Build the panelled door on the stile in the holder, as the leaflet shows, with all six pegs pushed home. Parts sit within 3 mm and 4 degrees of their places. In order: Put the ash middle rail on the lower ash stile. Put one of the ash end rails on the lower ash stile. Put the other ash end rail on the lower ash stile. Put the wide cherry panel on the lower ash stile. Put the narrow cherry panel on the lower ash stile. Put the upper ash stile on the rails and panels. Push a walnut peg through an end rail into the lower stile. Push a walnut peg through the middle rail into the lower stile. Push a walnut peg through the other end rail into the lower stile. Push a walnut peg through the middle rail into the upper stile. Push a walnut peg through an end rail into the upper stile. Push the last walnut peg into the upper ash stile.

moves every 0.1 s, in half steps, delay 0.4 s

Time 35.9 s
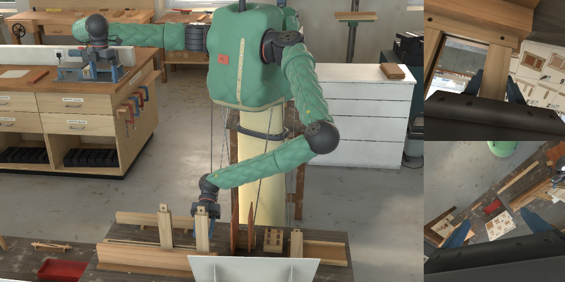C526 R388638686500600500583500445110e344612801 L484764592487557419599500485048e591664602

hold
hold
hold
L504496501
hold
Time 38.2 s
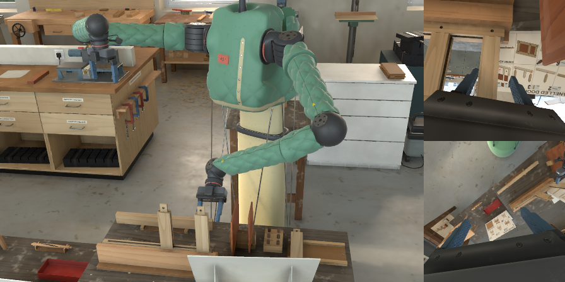C526 R388638687500600500583500445110e344612801 L491751602483558420593484468068e598654600

L537482503496528473500e543482505
L534482503496528473500e546488508
L534484500495526475500e543488508
L534484500494528474500e545488509
L533484502495528472500e546490510
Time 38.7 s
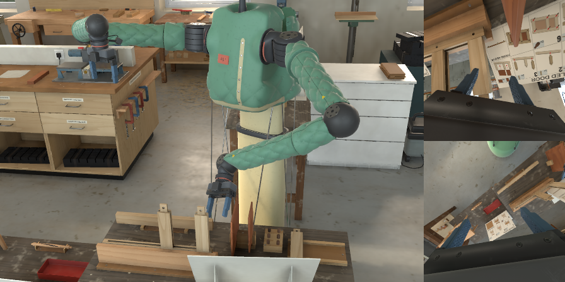C526 R388638686500600500583500445110e344612801 L499746602478560423575461448068e608646600

L534488503495526472500e542488509
L534488503496528473500e544490513
L533490502496528473500e544490513
L536492501495528472500e541492514
L533492502494528474500e542496515
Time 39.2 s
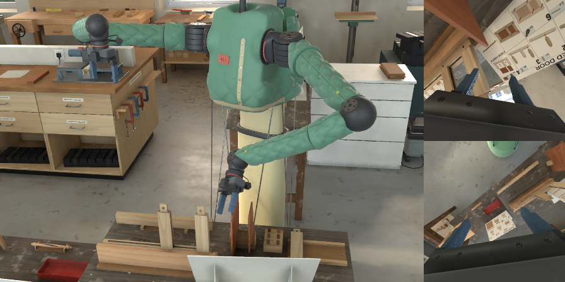C526 R388638686500600500583500445110e344612801 L507743603474563426549443434068e622643603

L533494502495528472500e538494514
L533496502496528473500e535492514
L534496500496528473500e538494517
L534500500495528472500e531492513
L531502500495526475500e521490510
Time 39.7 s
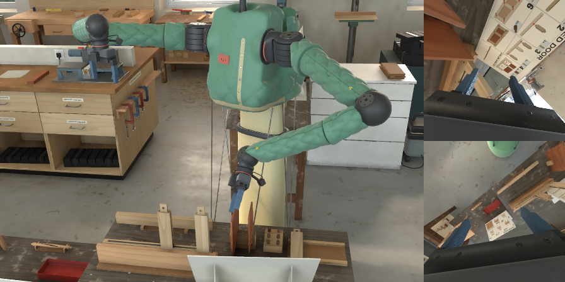C526 R388638686500600500583500445110e344612801 L516741603472567431515432428068e635641608

L531506500494528474500e525500514
L533510499495528472500e525502514
L533514499496528473500
L533518499496528473500e518500510
L534524500495526472500e513508509
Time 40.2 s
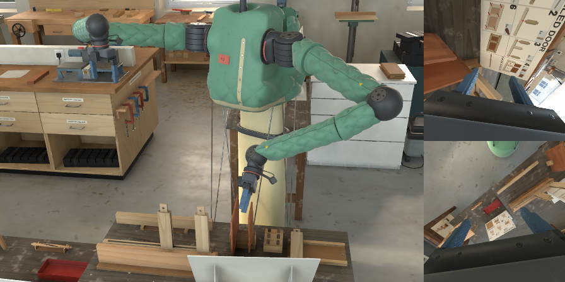C526 R388638686500600500583500445110e344612801 L524742603472571435480430432068e645639613

L536528501495526472500
L537530500495528472500e510504506
L540532502496528473500e514512512
L544538506496528473500e512512510
L546536508495528475500e512516513
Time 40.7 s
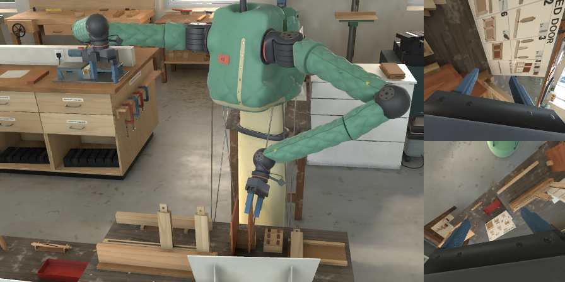C526 R388638686500600500583500445110e344612801 L532748602475576439447437443068e651639616

L548540509495528472500e514516512
L551544511495528472500
L552546513495528472500e511514509
L555546515495528472500e511518512
L557546517496526473500e508514509
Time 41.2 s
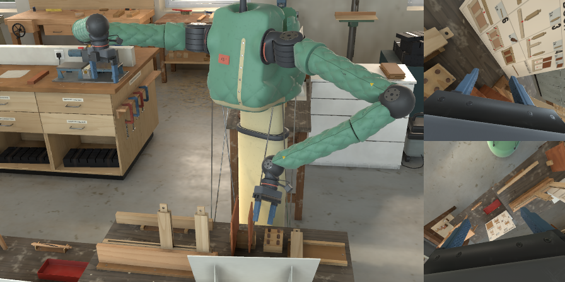C526 R389638686500600500583500445110e344612801 L544758603479579442421451462068e657642621

L560550516495528472500e505514507
L561552518494528474500e511520512
L561552521495526475500e511520512
L561550521495526475500e507520511
L558550521495526475500e507522511
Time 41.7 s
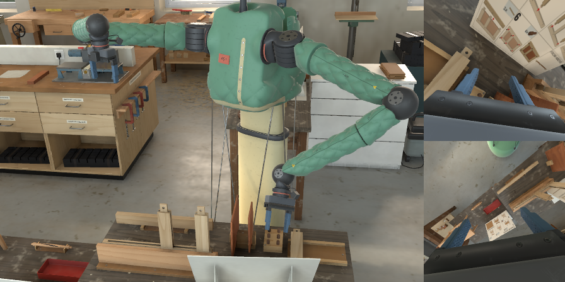C526 R389638686500600500583500445110e344612801 L558771607485581444405473486068e662645625

L554546520497522476500e505518507
L544536516497518482500
L529524512498512487500
hold
hold
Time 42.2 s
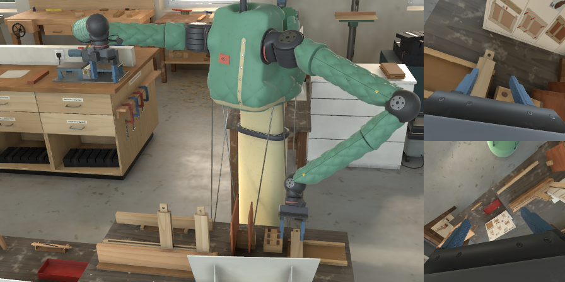C526 R389638686500600500583500445110e344613801 L573785612491582444401495509068e665649629

L500496503500500500500
L500496503500500500496
L500506503
L500520503
L499532504
L497536503
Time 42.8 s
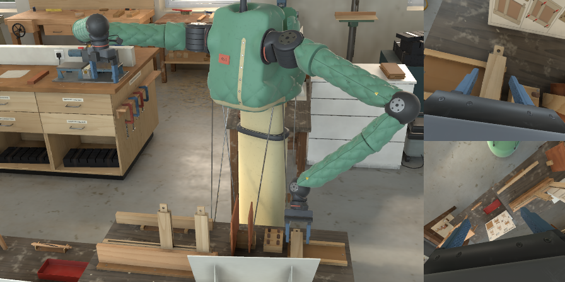C526 R389638686500600500583500445110e344613800 L577788613492582444401500514068e666650629

L497538503500502500500
L499532504
L499520504
L499506504
hold
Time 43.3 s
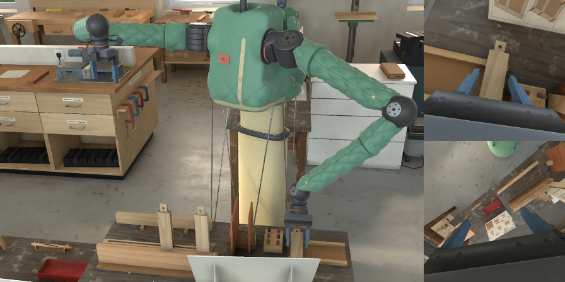C526 R389638686500600500583500445110e344613800 L577796613492582444401500515064e661656627

hold
hold
hold
hold
L497496503
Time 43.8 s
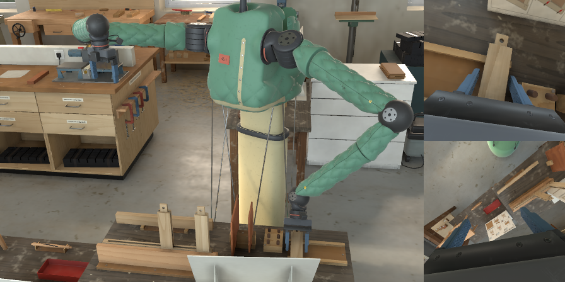C526 R389638686500600500583500445110e344612801 L577800613492582444401500515064e660657627

hold
L499496504
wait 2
L502498501500500500460
L502498501500500500460
L499496502500500500460
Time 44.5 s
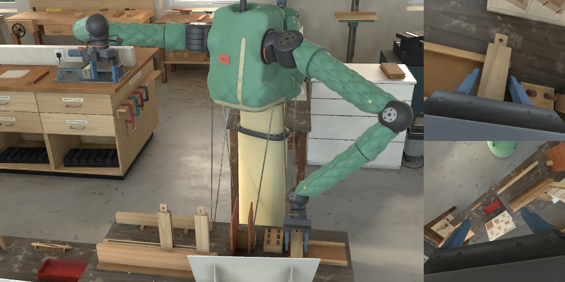C526 R389638686500600500583500445110e344612801 L576799614492582444401500515064e660657627

L499496502499500502460
L499490502499500502490
L500470503500500500490
L495444503502498501490e514470502
L483424504501492508500e520462504
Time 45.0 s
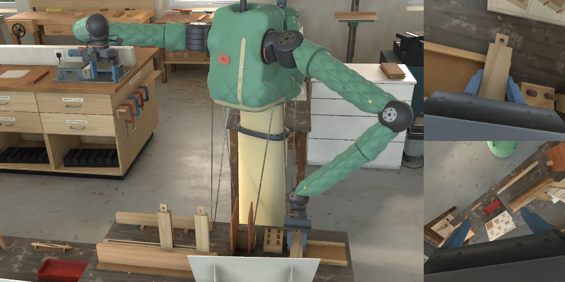C526 R389638686500600500583500445110e344612800 L576799614491582444401500515048e660658627

L471416504501484514500
L456416502503478521500
L446418502505474525500
L442422503504474527500
L442422503504472527500
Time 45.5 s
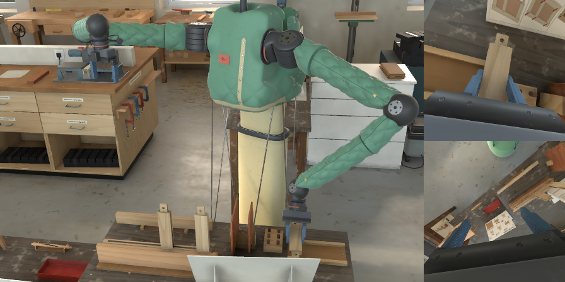C526 R389638686500600500583500445110e344612801 L573786614490582444401494509048e665650629

L442426503505472528500
L442426503505472528500
L442428503502472528500e482496484
L439428504502472528500
L436432504504474527500
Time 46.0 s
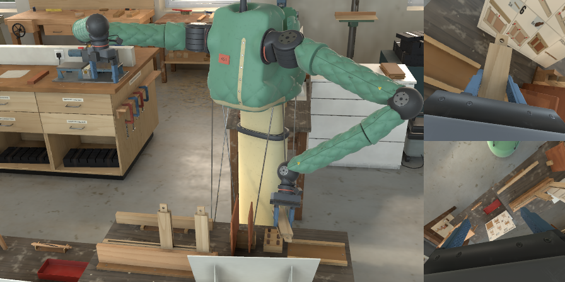C526 R388638686500600500583500445110e344612800 L559766614484581444406471485048e668646630

L436434504505474528500
L438436502504472527500
L436436504504472527500
L435440505504472527500
L435444505505472528500e452514470
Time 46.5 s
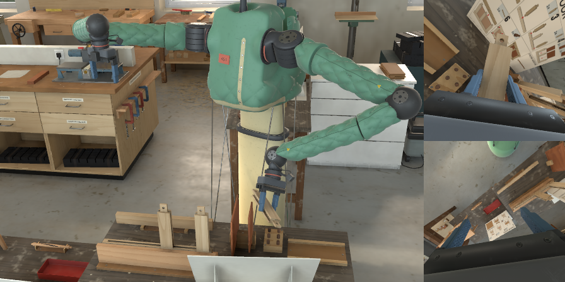C526 R388638686500600500583500445110e344612800 L543749614479579442422451462048e664646627

L434446504505474528500e448514469
L432448503504474527500e443518468
L431452504502474528500e438522468
L430456506502472528500
L430462506504472527500
